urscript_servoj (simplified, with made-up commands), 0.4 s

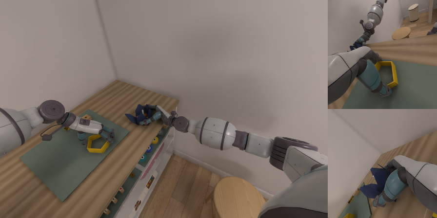R joints 45 48 -50 95 104 3 32, 755 -148 859, 31 93 -18, 94 -32 -6, 100, tips 21 -4 153, 30 120 155, 6 113 155. L joints 99 44 -99 91 116 -53 -68, 673 115 857, 0 0 -100, 17 98 0, 98, tips 22 -2 154, 33 -123 156, 8 -118 154. Torso joints 493. Base. Head -24 44. Camera 182 -33 1463, 66 -29 -69, -41 -91 0
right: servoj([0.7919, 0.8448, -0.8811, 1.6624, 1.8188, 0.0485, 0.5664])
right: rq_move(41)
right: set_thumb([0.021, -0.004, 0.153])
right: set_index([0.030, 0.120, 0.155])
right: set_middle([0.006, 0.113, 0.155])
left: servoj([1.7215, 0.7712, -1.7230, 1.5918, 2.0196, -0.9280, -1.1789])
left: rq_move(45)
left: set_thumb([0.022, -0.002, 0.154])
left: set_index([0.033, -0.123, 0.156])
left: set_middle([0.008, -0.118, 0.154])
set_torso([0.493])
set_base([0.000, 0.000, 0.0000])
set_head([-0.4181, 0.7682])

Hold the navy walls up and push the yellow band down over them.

right: servoj([0.7793, 0.8373, -0.8667, 1.6578, 1.8087, 0.0388, 0.5679])
right: rq_move(44)
right: set_thumb([0.021, -0.003, 0.154])
right: set_index([0.030, 0.119, 0.155])
right: set_middle([0.006, 0.110, 0.155])
left: servoj([1.8192, 0.7523, -1.8759, 1.5888, 2.1268, -0.8553, -1.2321])
left: rq_move(79)
left: set_thumb([0.022, -0.012, 0.154])
left: set_index([0.034, -0.120, 0.157])
left: set_middle([0.008, -0.108, 0.154])
set_torso([0.495])
set_head([-0.4166, 0.7671])
